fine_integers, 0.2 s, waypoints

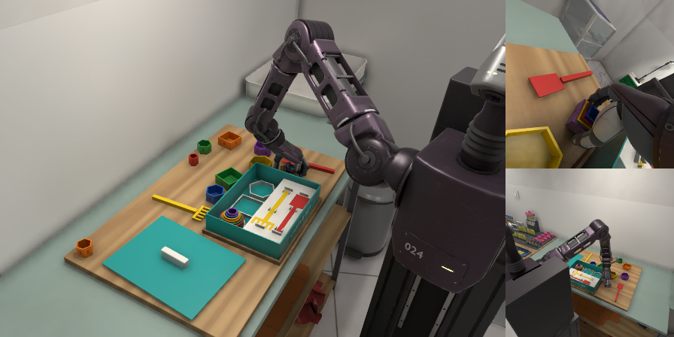R -95 -474 42, 0 0 -100, -67 74 0, 54, tips 12 6 105, 20 73 106, 5 73 105, -8 34 55, -18 32 49. Base. Camera 745 107 773, -62 -53 -58, -67 74 5
-9470,-47356,4165,-11329,29280,22,5435,1215,577,10470,2046,7250,10559,499,7293,10517,-807,3409,5509,-1761,3249,4863,0,0,0

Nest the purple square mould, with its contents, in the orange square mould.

-9444,-47334,4183,-11356,29319,-31,4330,1221,1141,10472,1998,6667,10560,497,6557,10521,-815,3382,5454,-1804,3252,5012,1,-4,2
